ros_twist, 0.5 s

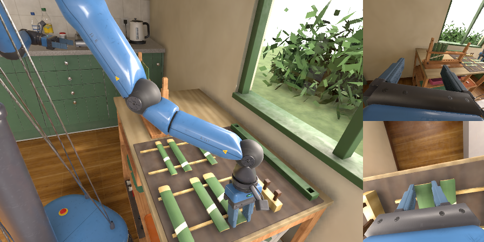R 123 -753 27, -11 -14 -98, -77 64 0, 42. L 527 418 294, 54 -83 -14, -84 -55 0, 94. Base. Camera -319 -737 589, 78 35 -52, 45 -89 7

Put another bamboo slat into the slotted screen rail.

right_twist: {linear: {x: 0.079, y: 0.019, z: 0.087}, angular: {x: -0.04, y: 0.15, z: 0.10}}
right_gripper: {position: 0.032}
left_twist: {linear: {x: 0.000, y: 0.000, z: 0.000}, angular: {x: 0.00, y: 0.00, z: 0.00}}
left_gripper: {position: 0.094}
cmd_vel: {linear: {x: 0.000, y: 0.000}, angular: {z: 0.000}}
